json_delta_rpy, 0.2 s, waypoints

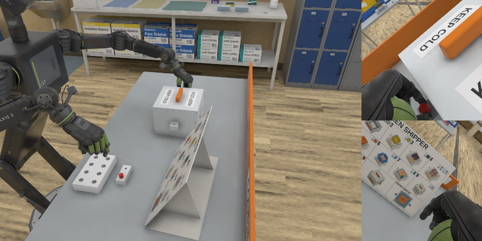R 469 -354 266, 0 2 -100, 100 0 0, 40, tips 15 5 124, 15 76 125, 6 43 74, -10 40 66, -22 39 59. L 621 342 106, 0 -12 -99, -97 22 -3, 4, tips 15 -35 124, 15 -61 125, 6 -45 63, -10 -43 56, -22 -41 51. Base. Camera 879 -984 865, -17 81 -57, 98 20 -1

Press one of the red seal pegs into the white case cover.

{"right": {"position": {"x": 0.0, "y": 29.3, "z": -42.2}, "rotation": {"roll": 1.5, "pitch": -0.1, "yaw": 0.0}, "grip": 0.28, "thumb": {"thumb_x": 0.0, "thumb_y": 12.0, "thumb_z": 0.0}, "index": {"index_x": 0.0, "index_y": -5.0, "index_z": 0.0}, "middle": {"middle_x": 0.4, "middle_y": -0.2, "middle_z": -0.2}, "ring": {"ring_x": 0.0, "ring_y": 0.1, "ring_z": -0.1}, "little": {"little_x": 0.2, "little_y": 0.0, "little_z": -0.1}}, "left": {"position": {"x": -0.7, "y": 1.0, "z": -0.2}, "rotation": {"roll": 0.1, "pitch": 0.1, "yaw": 0.0}, "grip": 0.07, "thumb": {"thumb_x": 1.0, "thumb_y": 3.0, "thumb_z": 0.0}, "index": {"index_x": 1.0, "index_y": -4.0, "index_z": 0.0}, "middle": {"middle_x": 0.0, "middle_y": 0.5, "middle_z": 0.3}, "ring": {"ring_x": -0.3, "ring_y": 0.6, "ring_z": 0.2}, "little": {"little_x": 0.4, "little_y": 0.0, "little_z": -0.1}}, "base": {"forward": -0.1, "left": 0.0, "turn_left": 0.0}}
